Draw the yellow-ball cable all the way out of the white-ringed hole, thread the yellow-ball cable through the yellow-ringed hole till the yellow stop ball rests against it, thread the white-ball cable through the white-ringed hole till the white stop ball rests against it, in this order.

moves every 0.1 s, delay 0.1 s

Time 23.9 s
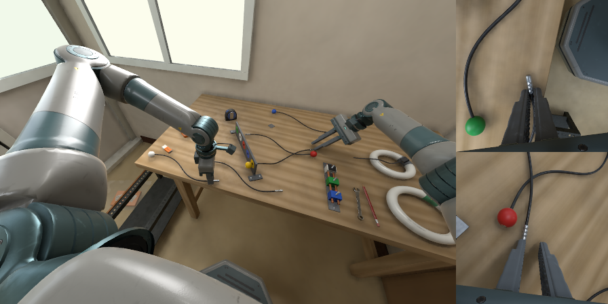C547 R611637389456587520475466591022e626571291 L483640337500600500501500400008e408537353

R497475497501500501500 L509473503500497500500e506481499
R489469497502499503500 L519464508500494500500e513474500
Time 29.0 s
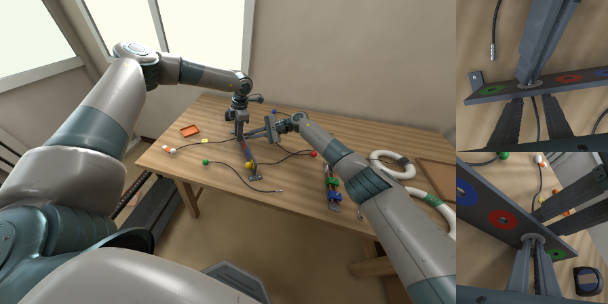C547 R520630398416549521481436574008e599592301 L513629395500600500524500403030e439536361

R515499502500501500500 L486474496
R526498504499502499500 L475461493e475479493
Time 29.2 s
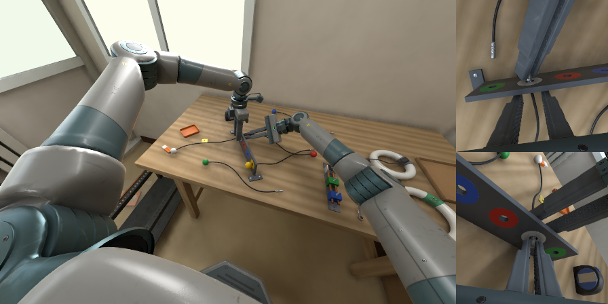C547 R522630398416549521481436574008e599592301 L512627395500600500524500403030e438536360

R538498506498507498500 L464453490e464474489
R551498507496512496500e527488491 L455449488
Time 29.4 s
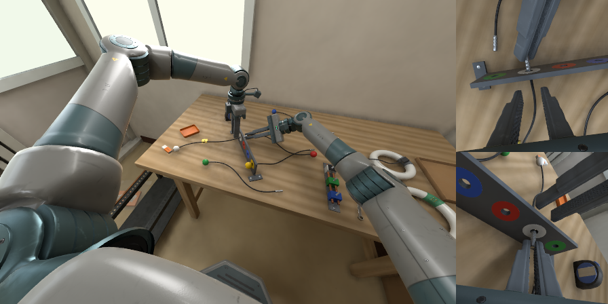C547 R526630400416550522482436575008e600591301 L508621394500600500524500403030e434533359

R559499507495517494500 L455454488
R565499508493520493500 L461462489
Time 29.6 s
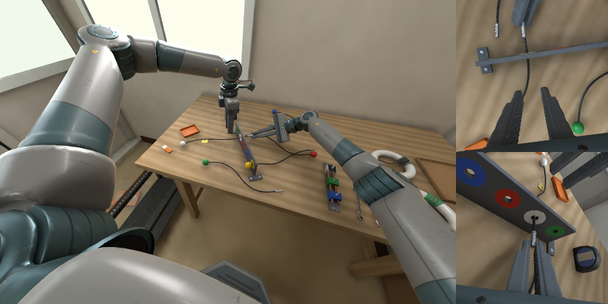C547 R534630401419553527486439578008e604590300 L500612392500600500524500403030e427528357

R568498509492522493500 L473474492
R569499510491523493500 L485486495
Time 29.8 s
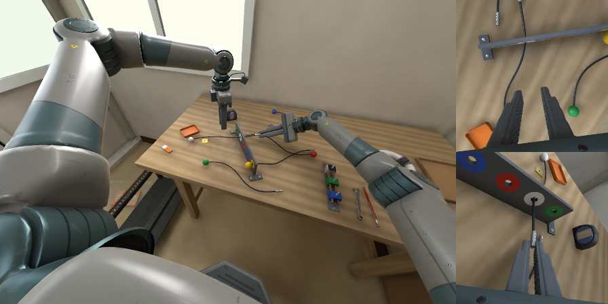C547 R545630403425557534493442581008e611587297 L494606390500600500524500403030e419525354

R570499510491523493500
R569499510491523494500
